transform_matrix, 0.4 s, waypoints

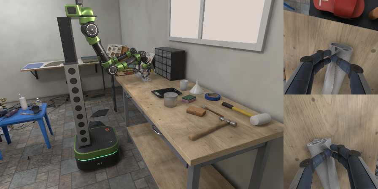R 573 -137 50, -20 -2 -98, -98 4 20, 0, tips 0 -6 145, 12 7 147, -12 7 148. L 555 121 49, -21 -2 -98, 96 17 -21, 0, tips 0 8 144, 12 -7 146, -12 -6 147. Base. Camera -2 -1805 547, 28 89 -36, 95 -32 -3
right matrix: -0.031 -0.979 -0.202 0.573 -0.999 0.035 -0.017 -0.137 0.024 0.201 -0.979 0.050; gripper: 0.000; thumb: 0.000 -0.006 0.145; index: 0.012 0.007 0.147; middle: -0.012 0.007 0.148
left matrix: -0.169 0.963 -0.211 0.555 0.985 0.170 -0.016 0.121 0.021 -0.210 -0.977 0.049; gripper: 0.000; thumb: 0.000 0.008 0.144; index: 0.012 -0.007 0.146; middle: -0.012 -0.006 0.147
base: 0.000 0.000 0.000

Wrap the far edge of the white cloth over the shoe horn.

right matrix: -0.039 -0.972 -0.233 0.574 -0.999 0.043 -0.014 -0.137 0.024 0.233 -0.972 0.051; thumb: 0.000 0.002 0.139; index: 0.012 0.002 0.143; middle: -0.012 0.000 0.143
left matrix: -0.169 0.957 -0.235 0.556 0.985 0.169 -0.020 0.122 0.021 -0.235 -0.972 0.051; thumb: 0.000 0.000 0.139; index: 0.012 -0.003 0.142; middle: -0.012 -0.001 0.143
